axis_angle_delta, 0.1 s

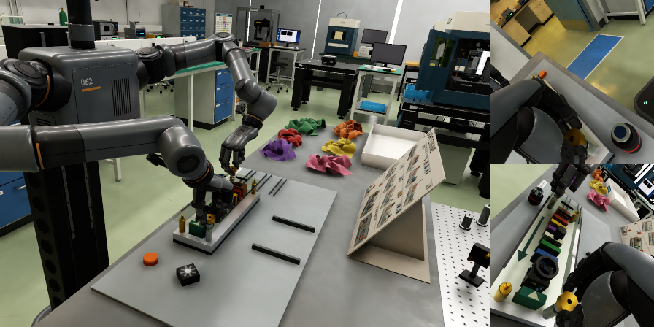R 541 -106 109, 0 0 -100, 18 98 0, 21, tips 17 26 123, 25 64 125, 6 63 124, -13 41 66. L 452 168 108, 0 0 -100, 22 97 0, 19, tips 16 -29 123, 25 -64 124, 6 -65 124, -13 -40 64. Base. Camera 887 -692 545, -38 83 -40, 89 44 7

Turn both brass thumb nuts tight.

right position: 0.0 -0.1 0.0; rotation: 0.00 0.00 -1.00 4.5; gripper: 0.5; thumb: 0.2 1.9 -0.5; index: -0.1 -1.1 -0.3; middle: 0.0 -0.8 -0.3; ring: 0.0 0.0 -0.3
left position: -0.1 -0.1 0.0; rotation: 0.00 0.00 -1.00 4.5; gripper: 0.4; thumb: 0.2 -1.9 -0.5; index: -0.1 0.7 -0.2; middle: 0.0 0.8 -0.3; ring: 0.0 0.0 -0.3
base: 0.0 0.0 0.0
